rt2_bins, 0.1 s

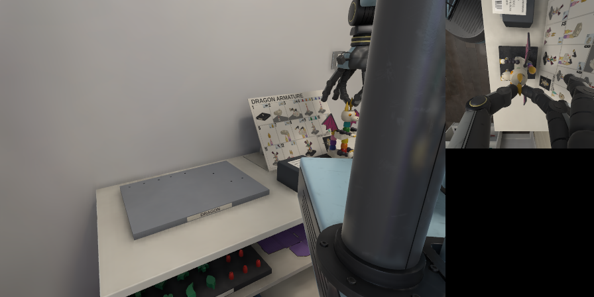R 708 -8 264, 2 1 -100, 81 59 3, 4, tips 0 -15 175, 30 95 176, 0 13 177, -30 95 176. Camera -233 291 409, 93 17 -34, 17 -98 -4

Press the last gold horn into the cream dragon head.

0 128 128 127 128 128 128 255 128 128 128 128 128 128 128 128 128 128 128 128
